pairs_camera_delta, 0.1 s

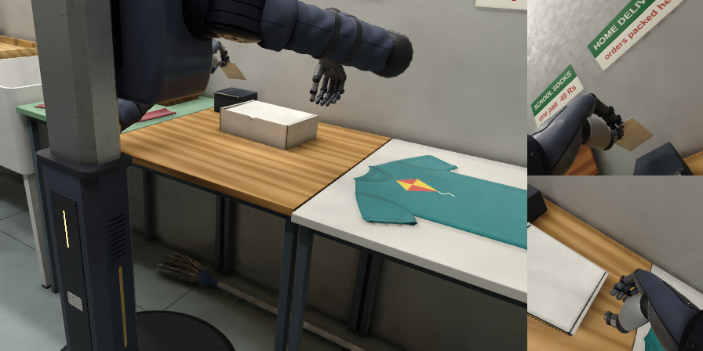R 154 -223 1331, -34 92 17, 54 5 84, 30, tips 15 24 124, 21 70 125, 4 69 125, -13 70 121, -28 72 109. L -134 -389 1559, 41 19 89, -30 95 -7, 0, tips 16 -39 124, 24 -50 125, 7 -48 125, -10 -43 56, -22 -42 51. Base. Camera 445, 6 -92 -39

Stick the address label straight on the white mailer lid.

R: position x=+0 y=+0 z=+0 grip=+1 thumb thumb_x=+0 thumb_y=+0 thumb_z=+0 index index_x=+0 index_y=+0 index_z=+0 middle middle_x=+0 middle_y=+0 middle_z=+0 ring ring_x=+0 ring_y=+0 ring_z=+0 little little_x=+0 little_y=+0 little_z=+0 | L: position x=+0 y=+0 z=+0 rotation rx=-0.1 ry=+0.0 rz=+0.0 grip=+1 thumb thumb_x=+1 thumb_y=-14 thumb_z=-5 index index_x=-2 index_y=+7 index_z=-3 middle middle_x=-1 middle_y=+7 middle_z=-4 ring ring_x=+0 ring_y=+1 ring_z=+0 little little_x=+0 little_y=+0 little_z=+0 | base forward=+0 left=+0 turn_left=+0.0
